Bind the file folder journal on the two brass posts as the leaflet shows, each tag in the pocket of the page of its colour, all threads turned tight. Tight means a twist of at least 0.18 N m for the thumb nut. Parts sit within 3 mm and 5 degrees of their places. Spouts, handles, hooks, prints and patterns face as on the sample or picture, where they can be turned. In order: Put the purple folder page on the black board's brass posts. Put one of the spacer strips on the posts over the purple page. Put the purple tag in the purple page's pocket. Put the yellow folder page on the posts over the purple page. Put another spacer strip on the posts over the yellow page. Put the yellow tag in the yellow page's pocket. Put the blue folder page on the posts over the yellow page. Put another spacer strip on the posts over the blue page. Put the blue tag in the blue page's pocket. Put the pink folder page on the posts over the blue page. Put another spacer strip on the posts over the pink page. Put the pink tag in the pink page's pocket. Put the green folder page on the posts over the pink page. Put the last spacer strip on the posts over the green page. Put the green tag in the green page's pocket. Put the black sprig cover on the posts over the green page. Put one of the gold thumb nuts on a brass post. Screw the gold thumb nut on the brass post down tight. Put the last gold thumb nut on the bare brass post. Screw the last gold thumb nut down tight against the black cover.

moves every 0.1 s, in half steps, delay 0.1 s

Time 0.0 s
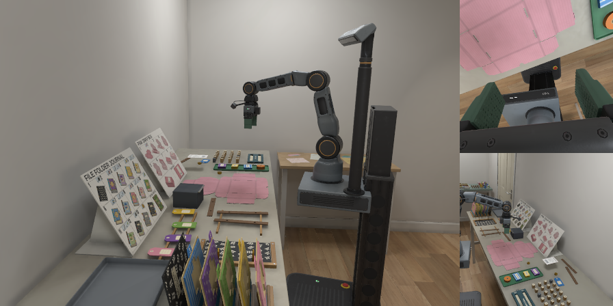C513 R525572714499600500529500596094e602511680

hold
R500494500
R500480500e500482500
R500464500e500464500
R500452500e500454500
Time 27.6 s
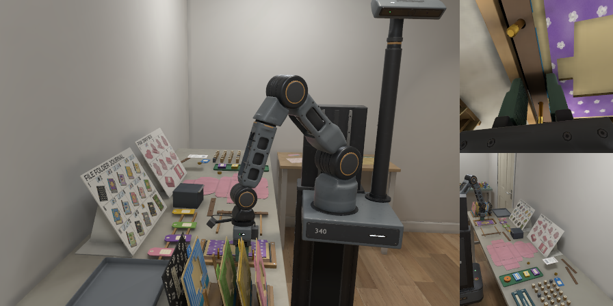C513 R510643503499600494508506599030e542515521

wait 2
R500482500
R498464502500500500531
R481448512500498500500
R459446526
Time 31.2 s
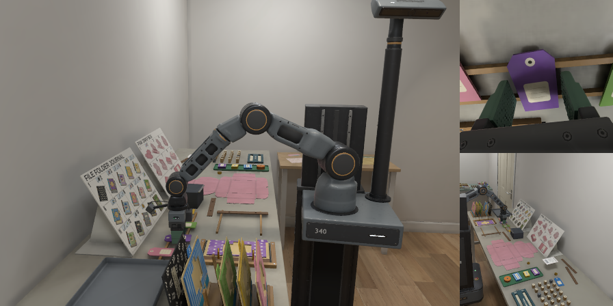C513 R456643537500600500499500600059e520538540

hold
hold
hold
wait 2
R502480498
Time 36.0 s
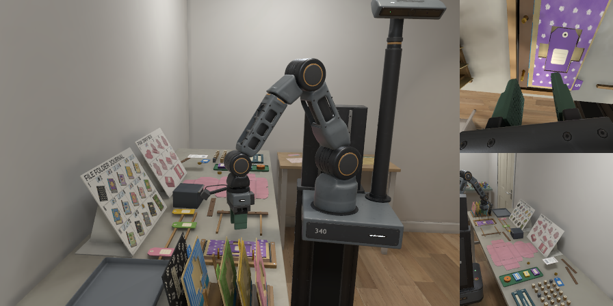C513 R507615505504600496467505594029e559502529

R499458413493436493500
R499470413493436493500
R497478413491436493500
R499484415491436493500
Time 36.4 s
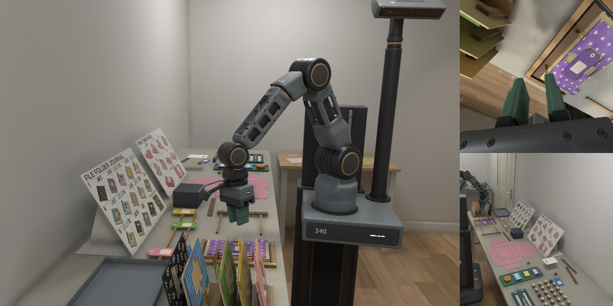C513 R507606487511599495428511568024e558504523

R499484415493436493500
R499484417493436493500
R498486421493440493500
R499490438492454495500
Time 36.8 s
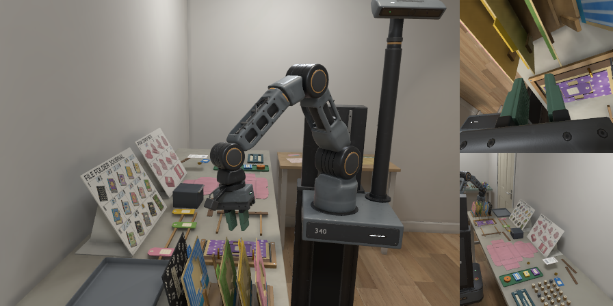C513 R507603469518598497405518527024e554510514

R499492458494470497500
R500496480498484498500
hold
R500500500
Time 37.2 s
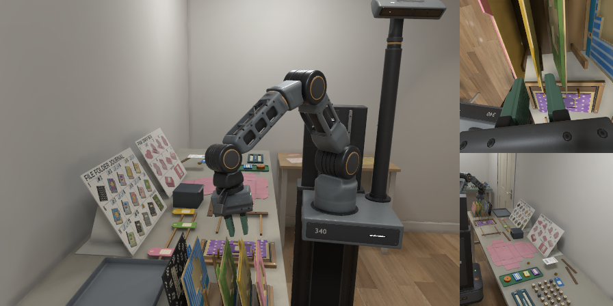C513 R507601461521598499402521507024e553512510

hold
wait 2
R498500500
hold
hold
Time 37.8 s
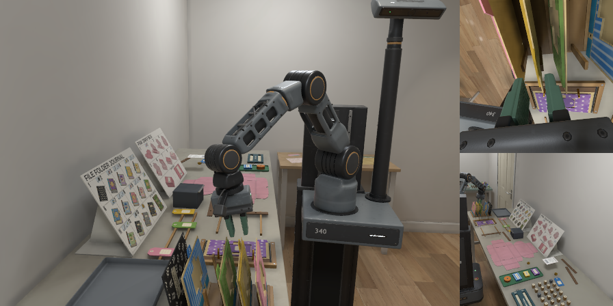C513 R507601461521598499403521507024e553512510

hold
R504518500
R510536501
R512548499
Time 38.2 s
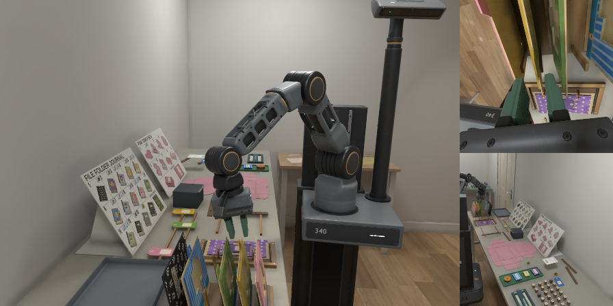C513 R508605461521598499403521507024e552513510

R512550499
R510546499
R508540499
R504524500
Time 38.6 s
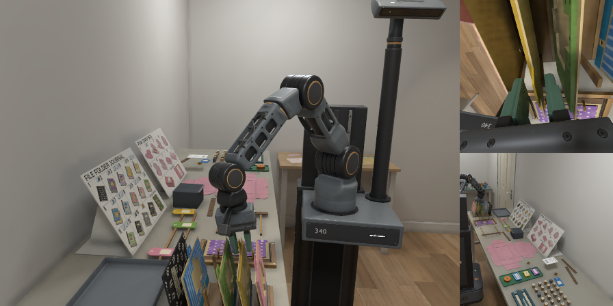C513 R510615461521598499403521507024e550516507

hold
hold
R500498500500500500476
hold
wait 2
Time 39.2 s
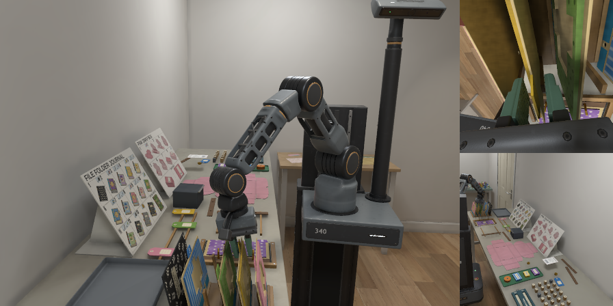C513 R510616461521598499403521507024e550516507

hold
hold
hold
hold
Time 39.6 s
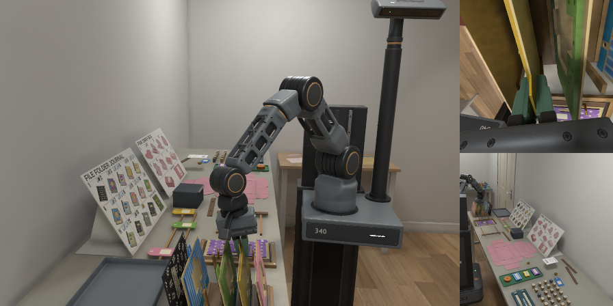C513 R510616461521598499403521507005e550516507

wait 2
R498482500
R498458504
R494432521
R489418543
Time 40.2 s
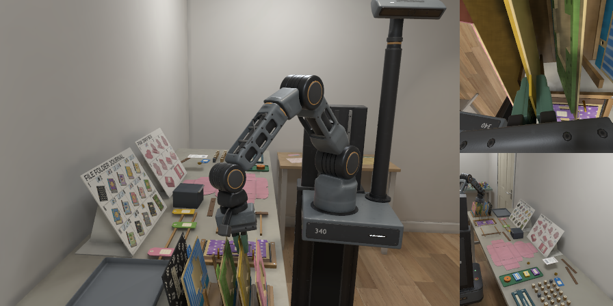C513 R510610462521598499403521507005e553512510

R486412557
R487414565
R492422572496506496500
R497432580491514491500
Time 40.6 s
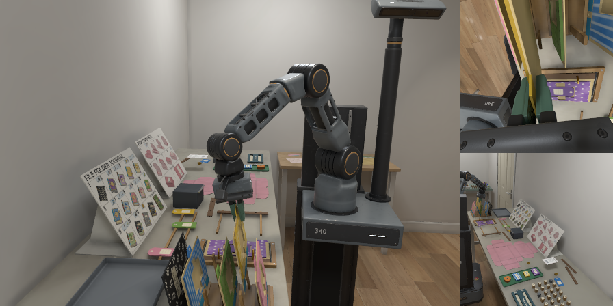C513 R507591474521598498403521508005e559504521

R509458589480526484500
R520484595472536477500
R526504593469544471500
R527514589467546470500
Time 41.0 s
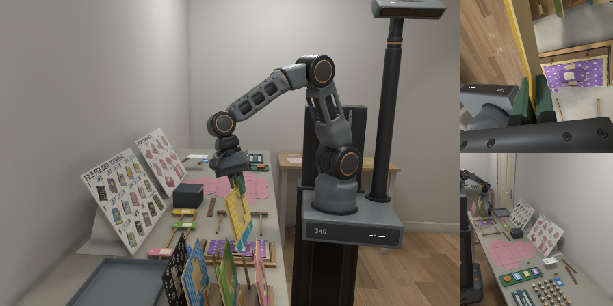C513 R509584493531592477410537523005e564499534

R525522581465548470500
R526528575465548470500
R523536567465548468500
R520542558467546468500
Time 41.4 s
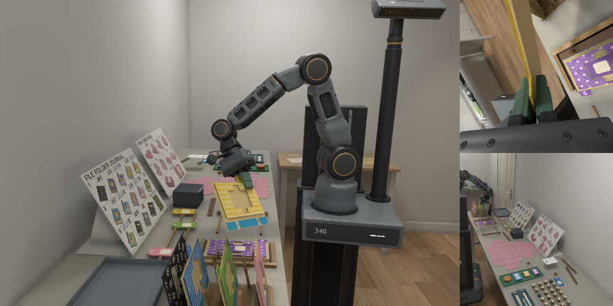C513 R515589511535573442433563539005e562500543

R519550548467546470500
R518556540465546470500
R517564532465548470500
R513570526465548470500
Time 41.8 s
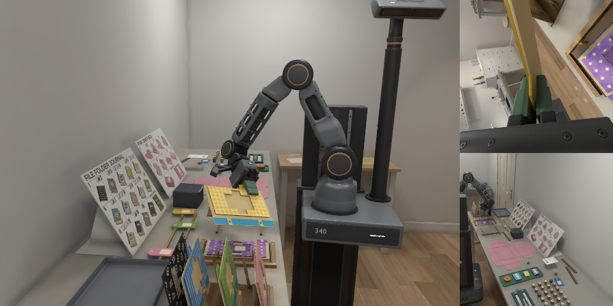C513 R518601521524547415464585537005e549507554

R514572524467546470500
R512570521469544473500
R510556517474536477500
R507538513484524484500
